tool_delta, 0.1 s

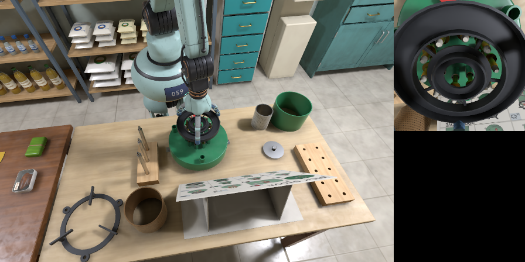R -2 603 498, 0 100 0, 86 0 -52, 142, tips 0 -88 143, 76 44 143, -76 44 143. Base. Camera 766, -1 80 61, 100 1 0

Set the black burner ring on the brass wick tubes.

R500500504t499517505i477487508m524486508
